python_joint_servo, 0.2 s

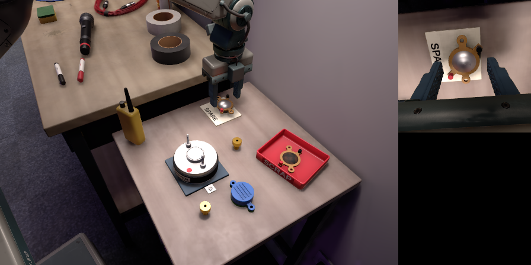R joints -1 53 -3 71 4 57 99, 695 -6 44, -1 1 -100, 98 -21 -1, 59. Torso joints 360. Base. Camera 281 -396 511, 44 53 -73, 75 -66 -2
arm.servo_j([-0.020, 0.916, -0.058, 1.242, 0.063, 0.990, 1.735])
arm.gripper.move(0.059)
torso.move(0.360)
base.move(0.000, 0.000, 0.000)

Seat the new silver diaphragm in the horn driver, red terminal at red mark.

arm.servo_j([-0.003, 0.935, -0.026, 1.250, 0.034, 0.962, 1.753])
